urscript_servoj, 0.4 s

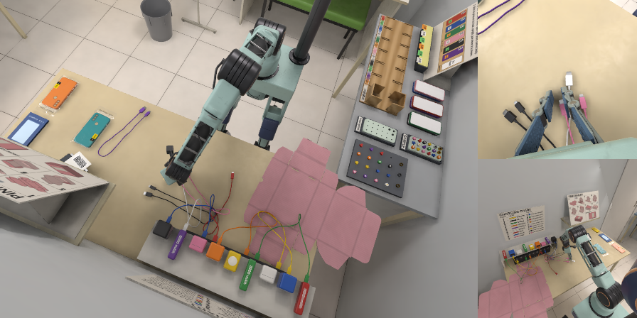R joints 0 59 -15 85 -7 47 121, 531 -179 24, -19 -29 -94, -82 57 -1, 21. Torso joints 382. Base. Camera 819 102 1105, -38 -4 -92, -34 93 10
servoj([-0.0043, 1.0212, -0.2680, 1.4799, -0.1283, 0.8116, 2.1129])
rq_move(215)
set_torso([0.382])
set_base([0.000, 0.000, 0.0000])

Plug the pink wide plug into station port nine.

servoj([-0.0166, 1.0123, -0.2704, 1.4981, -0.1275, 0.8051, 2.1213])
set_base([0.000, 0.000, 0.0003])
